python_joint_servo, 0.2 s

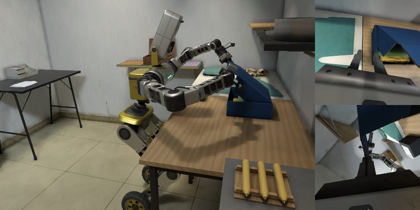R joints 90 47 -81 99 -9 39 42, 455 -7 1017, 0 100 0, -46 0 -89, 2. L joints 136 78 -111 115 89 -70 29, 474 332 962, 66 -12 -74, -16 -99 1, 34. Torso joints 215. Base. Camera 526 -1364 1307, -32 88 -34, 94 33 -4
right.servo_j([1.577, 0.827, -1.419, 1.734, -0.160, 0.680, 0.725])
right.gripper.move(0.002)
left.servo_j([2.376, 1.365, -1.937, 2.005, 1.559, -1.225, 0.510])
left.gripper.move(0.034)
torso.move(0.215)
base.move(0.000, 0.000, 0.000)

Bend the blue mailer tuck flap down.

right.servo_j([1.537, 0.831, -1.385, 1.753, -0.197, 0.672, 0.612])
right.gripper.move(0.000)
left.servo_j([2.401, 1.195, -1.926, 1.829, 1.652, -1.335, 0.531])
left.gripper.move(0.035)
